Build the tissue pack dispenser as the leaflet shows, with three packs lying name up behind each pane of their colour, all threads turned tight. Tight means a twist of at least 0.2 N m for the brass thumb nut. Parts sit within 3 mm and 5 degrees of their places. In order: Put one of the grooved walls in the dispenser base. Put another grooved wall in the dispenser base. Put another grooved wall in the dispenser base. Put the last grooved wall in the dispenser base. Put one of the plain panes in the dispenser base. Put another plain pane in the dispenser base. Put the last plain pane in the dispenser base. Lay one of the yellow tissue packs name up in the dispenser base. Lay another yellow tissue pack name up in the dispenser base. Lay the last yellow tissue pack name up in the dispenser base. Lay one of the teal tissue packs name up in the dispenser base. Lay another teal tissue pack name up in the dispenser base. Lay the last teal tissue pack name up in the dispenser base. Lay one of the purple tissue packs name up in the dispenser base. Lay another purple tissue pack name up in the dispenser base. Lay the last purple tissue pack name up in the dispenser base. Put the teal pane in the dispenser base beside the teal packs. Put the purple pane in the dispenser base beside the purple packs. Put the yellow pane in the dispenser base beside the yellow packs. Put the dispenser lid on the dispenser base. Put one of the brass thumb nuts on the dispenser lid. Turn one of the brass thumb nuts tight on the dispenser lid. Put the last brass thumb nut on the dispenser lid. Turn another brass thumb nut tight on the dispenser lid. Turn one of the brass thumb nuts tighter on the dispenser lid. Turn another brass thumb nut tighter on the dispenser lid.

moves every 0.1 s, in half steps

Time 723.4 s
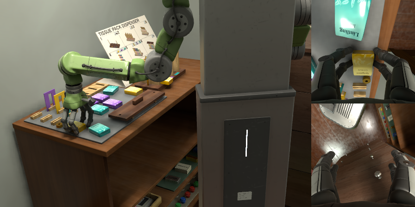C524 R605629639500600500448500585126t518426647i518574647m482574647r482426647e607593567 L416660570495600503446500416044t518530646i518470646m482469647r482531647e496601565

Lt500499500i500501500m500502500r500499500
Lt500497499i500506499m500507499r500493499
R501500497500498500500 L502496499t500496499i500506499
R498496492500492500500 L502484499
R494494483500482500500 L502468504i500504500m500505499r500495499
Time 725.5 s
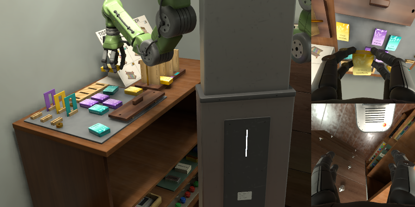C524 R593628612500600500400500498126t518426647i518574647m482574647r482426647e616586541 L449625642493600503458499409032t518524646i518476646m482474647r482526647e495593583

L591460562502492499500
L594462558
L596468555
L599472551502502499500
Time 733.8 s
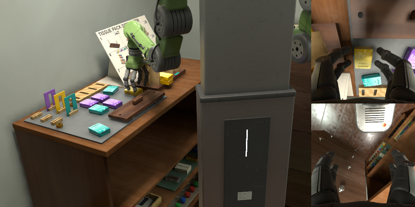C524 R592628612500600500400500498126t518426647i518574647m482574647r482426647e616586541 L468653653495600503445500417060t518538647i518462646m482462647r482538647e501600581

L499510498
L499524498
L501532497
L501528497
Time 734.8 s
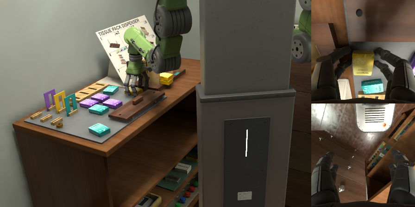C524 R592628612500600500400500498126t518426647i518574647m482574647r482426647e616586541 L468659653495600503445500417055t518535647i518465646m482465647r482535647e501601580

Lt500496499i500506499m500506499r500494499
Lt500496500i500503500m500504500
Li500505500m500505500r500495500
Lt500496500m500504500r500496500
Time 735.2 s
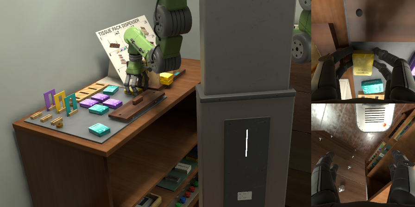C524 R592628612500600500400500498126t518426647i518574647m482574647r482426647e616586541 L468659653495600503445500417044t518530647i518470646m482469647r482531646e501601580

Li500504499m500505499r500495499
Lt500496499i500505499m500506499r500494499
L499484498m500506499r500494499
L498466496i500504500
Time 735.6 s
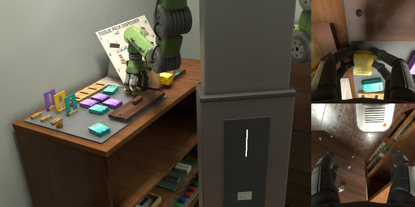C524 R592628612500600500400500498126t518426647i518574647m482574647r482426647e616586541 L468657652495600503445500417036t518526646i518475646m482473646r482527646e501601580

L488438495500498500500t500498500i500503500m500505499r500495499
L479414490500496500500
L479396493501494502500
L488390495501490502500m500503500r500497500
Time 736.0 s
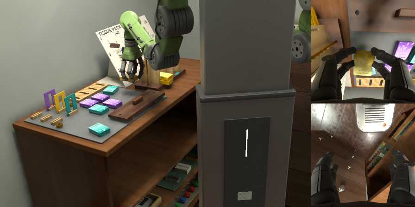C524 R592628612500600500400500498126t518426647i518574647m482574647r482426647e616586541 L464639651494600504447500415032t518525646i518476646m482475646r482526646e500598581

L513390503501486502500m500502500
L538398513500486500500i500500501r500498500
L563414524498486501500
L582428531498486501500
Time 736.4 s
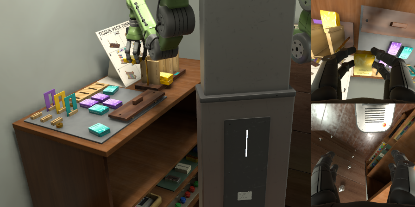C524 R592628612500600500400500498126t518426647i518574647m482574647r482426647e616586541 L473620655493600504456500410033t518525646i518476647m482475646r482526647e500590586

L596448535500490500500
L600466540501496502500t500501501m500502500
L600488544501502502500
L596506549500508500500
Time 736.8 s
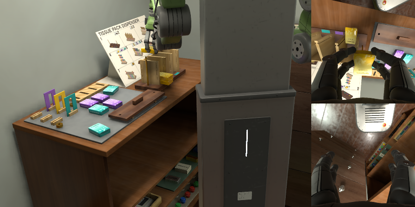C524 R592628612500600500400500498126t518426647i518574647m482574647r482426647e616586541 L494614664491600503458499409034t518526647i518476647m482474647r482526647e505583591

L583530546502514499500t500499500
L564548539502518499500
L538550522502512499500
L514538506r500497500
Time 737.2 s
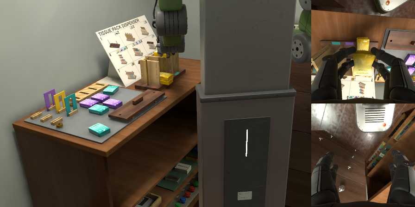C524 R592629612500600500400500498126t518426647i518574647m482574647r482426647e616586541 L505623671491600504450499413033t518525647i518476647m482474647r482526647e509588597

L501520497
hold
hold
hold
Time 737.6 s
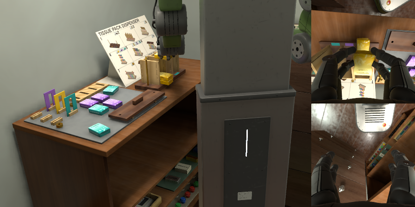C524 R592628612500600500400500498126t518426647i518574647m482574647r482426647e616586541 L505625671492600505450500413033t518525647i518476647m482474647r482526647e509590596

L500500500
L500502500
L499510498
L499522498502498499500
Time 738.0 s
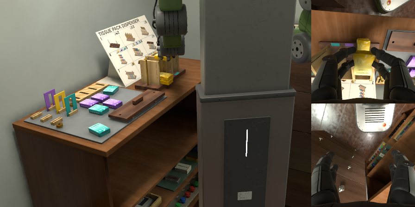C524 R592628612500600500400500498126t518426647i518574647m482574647r482426647e616586541 L505627671492600505450500413033t518525647i518476647m482474647r482526647e509591596

L499544498
L499562498501498502500
L499568498
L499560498
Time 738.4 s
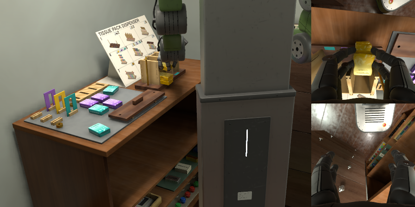C524 R592628612500600500400500498126t518426647i518574647m482574647r482426647e616586541 L505639671491600505451500413033t518525647i518476647m482474647r482526647e509596594

L499544498
L501528497
L501514497
hold
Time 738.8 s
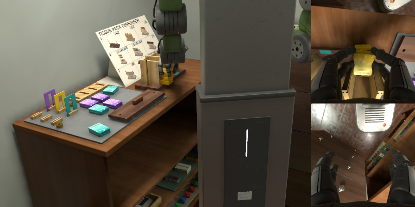C524 R592628612500600500400500498126t518426647i518574647m482574647r482426647e616586541 L505645671491599505451500413033t518525647i518476647m482474647r482526647e509597592

hold
hold
Lt500501500i500499500m500502500r500498500
Lt500506500i500494500m500496500r500504500
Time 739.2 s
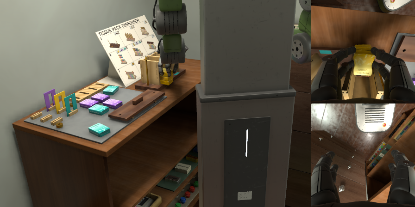C524 R592629612500600500400500498126t518426647i518574647m482574647r482426647e616586541 L505645671491599505451500413033t518525647i518476647m482474647r482526647e509597592

Lt500511500i500488500m500490500r500509500
Lt500512500i500488500m500489499r500511499
Lm500491499r500509499
Lm500495500r500505500
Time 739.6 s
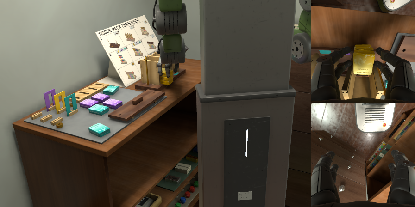C524 R592628612500600500400500498126t518426647i518574647m482574647r482426647e616586541 L505645671491599505451500413058t518537647i518463647m482463646r482537647e509597592

Lm500498500r500502500
Li500499500
L499492498
L499480498
L504470494
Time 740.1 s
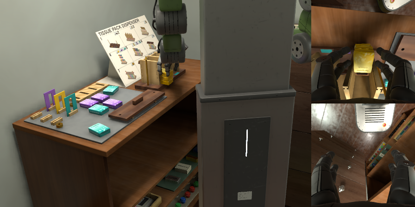C524 R592629612500600500400500498126t518426647i518574647m482574647r482426647e616586541 L505642671491599505451500413060t518538647i518462647m482462647r482538647e509597593

L511466486503496501500
L526476471508488503500
L542494454512478505500
L544522445513466507500
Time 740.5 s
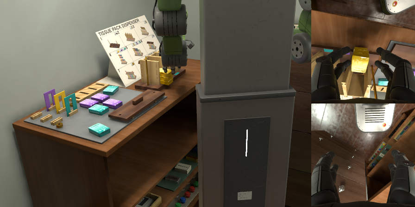C524 R592628612500600500400500498126t518426647i518574647m482574647r482426647e616586541 L512639664488599510461505408060t518538647i518462647m482462647r482538647e510598586

L532548444513458507500
L517566454510458506500
L500574469507466505500
L492566484506478504500
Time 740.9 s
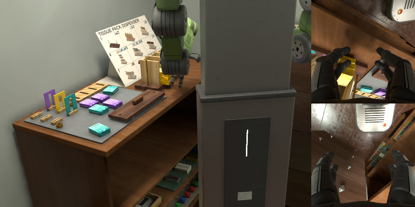C524 R593628612500600500400500498126t518426647i518574647m482574647r482426647e616586541 L514651657480597512485509402060t518538647i518462647m482462647r482538647e511603575

L491548496503488501500
L496526500
hold
hold
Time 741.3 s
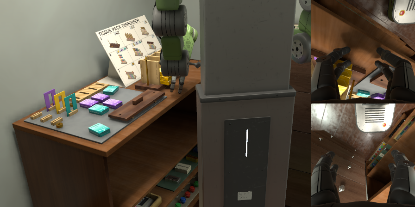C524 R592628612500600500400500498126t518426647i518574647m482574647r482426647e616586541 L513658656479597512490510401060t518538647i518462647m482462647r482538647e510603574

hold
L490500503
L479500511
L467498519
L458498523
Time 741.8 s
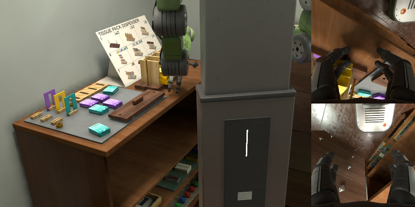C524 R592628612500600500400500498126t518426647i518574647m482574647r482426647e616586541 L509658658479597512490510401060t518538647i518462647m482462647r482538647e510603575

L454498525
L458498523
L470498517
L480500510
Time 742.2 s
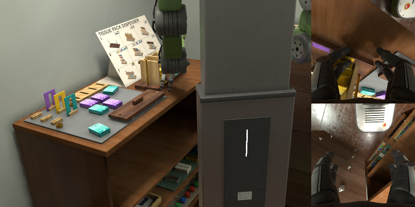C524 R592628612500600500400500498126t518426647i518574647m482574647r482426647e616586541 L501658663480597512490510401060t518538647i518462647m482462646r482538647e509603579

hold
hold
hold
hold
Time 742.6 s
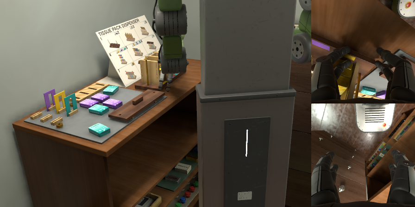C524 R592628612500600500400500498126t518426647i518574647m482574647r482426647e616586541 L500658664479597512490510401060t518538647i518462647m482462646r482538647e509603580

hold
L512498492
L525498483500498500500
L537496471500484500500
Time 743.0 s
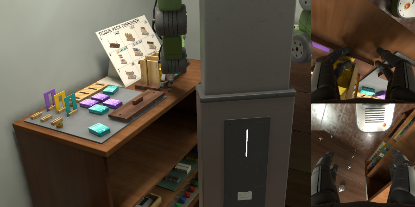C524 R592628612500600500400500498126t518426647i518574647m482574647r482426647e616586541 L502658662479597512491510401060t518538647i518462647m482462646r482538647e509603578

L538492459499468498500
L523486457499450498500
L505484460498436496500
L485482465499428494500
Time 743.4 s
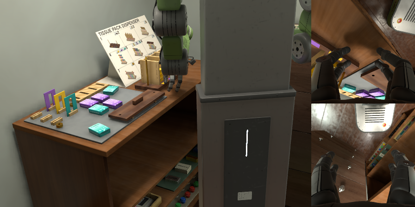C524 R593628612500600500400500498126t518426647i518574647m482574647r482426647e616586541 L507656654478597504524510403060t518538647i518462647m482462646r482538647e510603576

L469482469499428494500
L450482471499430494500
L431482474500438496500
L411482477500456496500
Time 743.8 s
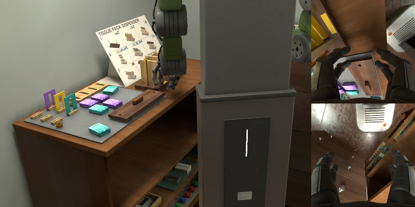C524 R592628612500600500400500498126t518426647i518574647m482574647r482426647e616586541 L500652648482598495564508423060t518538647i518462647m482462646r482538647e508603575

L395484483500476496500
L387488485500496496500
L386490483501514497500
L390492477501530497500
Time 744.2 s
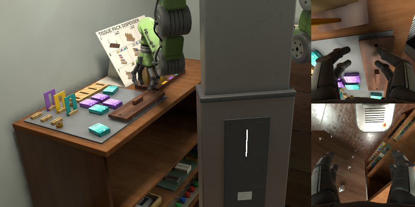C524 R592628612500600500400500498126t518426647i518574647m482574647r482426647e616586541 L475649644487599494573505432060t518538647i518462647m482462646r482538647e505602575

L395494468501540497500
L403494457500548500500
L411494446500554500500
L423496435499558498500
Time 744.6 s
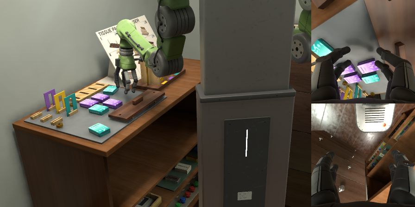C524 R592628612500600500400500498126t518426647i518574647m482574647r482426647e616586541 L457649637488599498552504415060t518538647i518462647m482462646r482538647e503602573

L432496427499558498500
L444498418500558500500
L450498413498558501500
L458498407497556499500
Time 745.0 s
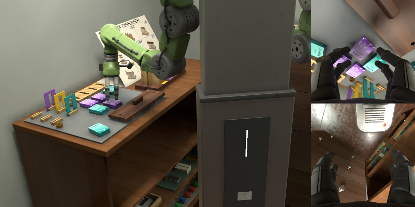C524 R592628612500600500400500498126t518426647i518574647m482574647r482426647e616586541 L442648619491600503507504400060t518538647i518462647m482462646r482538647e505602567

L465498403497556499500
L472500400497554499500
L480502396496552500500
L486506395496550500500
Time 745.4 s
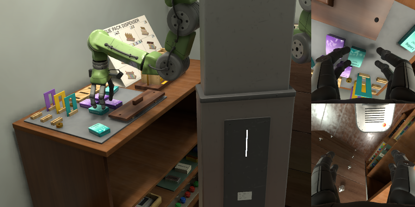C524 R592628612500600500400500498126t518426647i518574647m482574647r482426647e616586541 L436648598493600505469503405060t518538647i518462647m482462646r482538647e509601564

L492506394496548500500
L499508391496544500500
L507512392496540500500
L515516396496534500500
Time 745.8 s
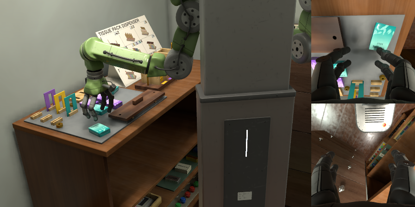C524 R592628612500600500400500498126t518426647i518574647m482574647r482426647e616586541 L435650576495600506440502420060t518538647i518462647m482462646r482538647e514600564

L523516406496526500500
L521514429496516500500
L516512456496508500500
L508506480
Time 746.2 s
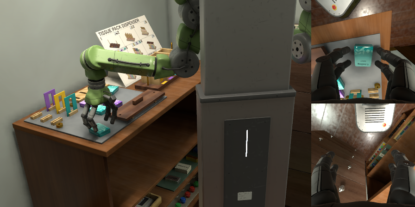C524 R592628611500600500400500498126t518426647i518574647m482574647r482426647e616586541 L439653560496600505430501428060t518538647i518462647m482462646r482538647e518599565

L504502494
hold
hold
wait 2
L501500502
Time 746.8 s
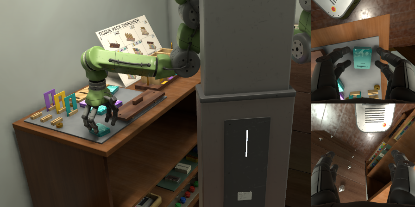C524 R592628612500600500400500498126t518426647i518574647m482574647r482426647e616586541 L440653560496600504430500429060t518538647i518462647m482462646r482538647e518599565

hold
hold
hold
L501512502
L502524504
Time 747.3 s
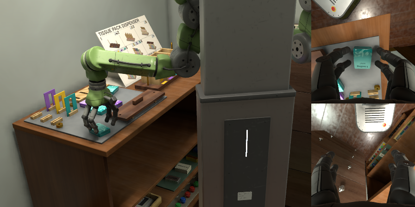C524 R592628612500600500400500498126t518426647i518574647m482574647r482426647e616586541 L440654560496600504430500429060t518538647i518462647m482462646r482538647e518599565

L502530504
L501528502
L500518500
hold
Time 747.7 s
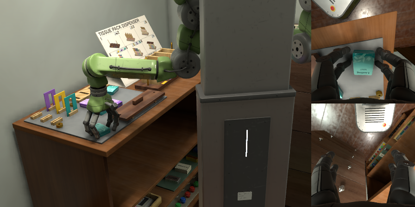C524 R592628612500600500400500498126t518426647i518574647m482574647r482426647e616586541 L440660560496600504430500429060t518538647i518462647m482462646r482538647e519600565

hold
hold
L502500499t500494500i500506500m500506500r500494500
Lt500489500i500510500m500511500r500489500
Lt500497499i500505499m500505499r500495499
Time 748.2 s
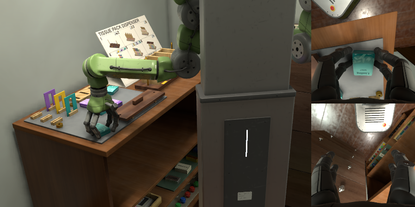C524 R592628612500600500400500498126t518426647i518574647m482574647r482426647e616586541 L440660560496600504430500429046t518531647i518468647m482468647r482532647e519600565

Lt500499500i500501500m500501500r500499500
Lt500497500i500503500m500504500r500496500
Li500505500m500505500r500494500
L500492500t500496499i500506499m500506499r500493499
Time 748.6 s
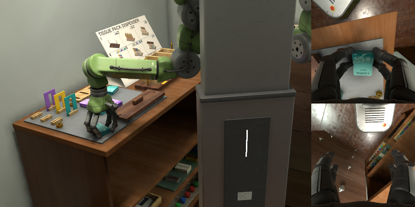C524 R592628612500600500400500498126t518426647i518574647m482574647r482426647e616586541 L440660560496600504430500429041t518528647i518472647m482471646r482529647e519600565

L500478500t500496499i500506499m500506499r500494499
L499466516i500505499r500494499
L495460543
L489460572t500498500i500503499m500505499r500495499
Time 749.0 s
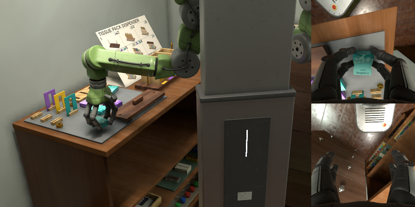C524 R592628612500600500400500498126t518426647i518574647m482574647r482426647e616586541 L440654564496600504430500429034t518526646i518476646m482473646r482527646e519599564

L487466596i500502500m500504500r500496499
L487472609i500501500m500503500r500497499
L490476614m500502500r500498500
L492476614
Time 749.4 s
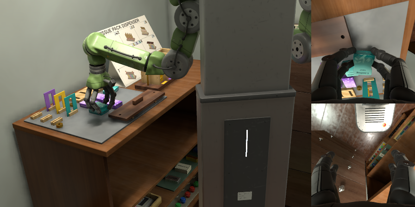C524 R592628612500600500400500498126t518426647i518574647m482574647r482426647e616586541 L437647589496600503430499429032t518525646i518476646m482474646r482526646e512599563

L493474615503500501500i500500501m500502500
L496474614r500498500
L501472614504498500500t500500501m500501500
L505466614
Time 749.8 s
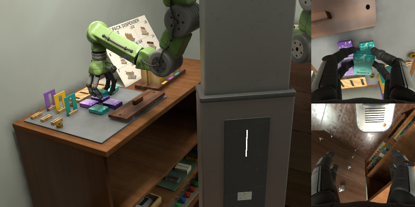C524 R592628612500600500400500498126t518426647i518574647m482574647r482426647e616586541 L436641612495600504431499428033t518525646i518476647m482473647r482527647e502599568

L510460611
L519456606503498501500t500499500m500503500
L528454602
L537450598503498501500r500497499
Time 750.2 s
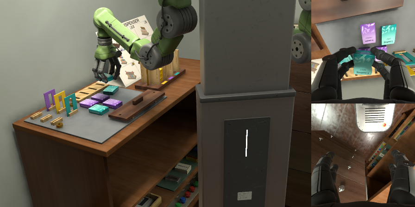C524 R592628612500600500400500498126t518426647i518574647m482574647r482426647e616586541 L439634632495600504432499427033t518525647i518476647m482473647r482527647e494596578

L546446593503498501500m500503499
L557448588502496499500
L565452582502494499500
L572456578502494499500r500497500
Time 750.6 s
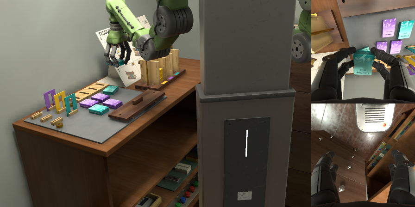C524 R592628612500600500400500498126t518426647i518574647m482574647r482426647e616586541 L452622654494600504434499425033t518524647i518476647m482474647r482526647e492591589

L579458574503494501500
L586466569503494501500
L591472566502494499500
L595478565502494499500i500501500
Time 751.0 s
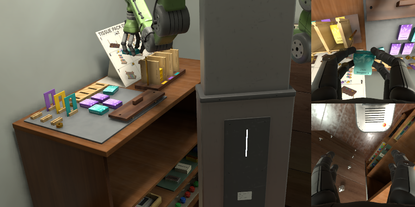C524 R592628612500600500400500498126t518426647i518574647m482574647r482426647e616586541 L468616667493600505437499422033t518524647i518476647m482474647r482526647e496586598

L596482562502492499500
L598488558502492499500
L598492558502492499500
L600498557502492499500
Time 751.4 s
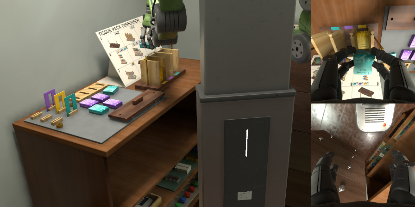C524 R592628612500600500400500498126t518426647i518574647m482574647r482426647e616586541 L491614682493600505443500418032t518524647i518476647m482474647r482526647e502584608

L602502557502492499500
L601506555503492501500
L601512555503492501500
L594520549502494499500
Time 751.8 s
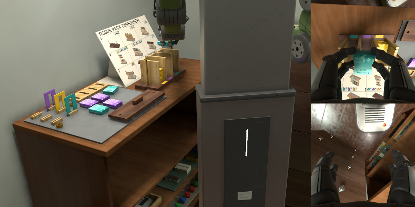C524 R592628612500600500400500498126t518426647i518574647m482574647r482426647e616586541 L509616693491600504447499415032t518524647i518476647m482474647r482526647e511582619

L581532542502494499500
L556538528
L526538512
L505528502
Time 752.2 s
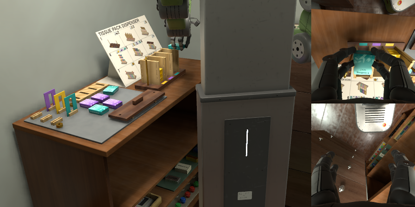C524 R593629612500600500400500498126t518426647i518574647m482574647r482426647e616586541 L522623700491600504449499414032t518524647i518476647m482474647r482526647e517580623

hold
L496502497502498499500
hold
hold
hold
